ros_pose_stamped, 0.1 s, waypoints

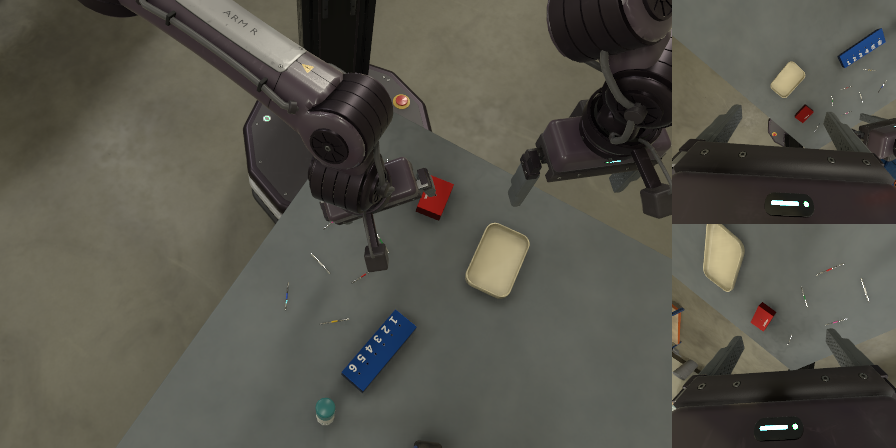R 531 -33 127, -23 33 -92, 5 -94 -35, 110. L 609 148 276, 0 0 -100, 0 -100 0, 110. Camera 884 -172 933, -38 7 -92, 15 99 2
right_pose: {position: {x: 0.5313, y: -0.0334, z: 0.1270}, orientation: {x: -0.978, y: -0.046, z: 0.108, w: 0.174}}
right_gripper: {position: 0.1100}
left_pose: {position: {x: 0.6085, y: 0.1475, z: 0.2765}, orientation: {x: -1.000, y: 0.001, z: 0.000, w: 0.000}}
left_gripper: {position: 0.1100}

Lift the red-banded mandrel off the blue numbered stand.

right_pose: {position: {x: 0.5573, y: -0.0594, z: 0.1372}, orientation: {x: -0.987, y: -0.113, z: 0.056, w: 0.096}}
left_pose: {position: {x: 0.6084, y: 0.1476, z: 0.2762}, orientation: {x: -1.000, y: 0.001, z: -0.001, w: 0.000}}
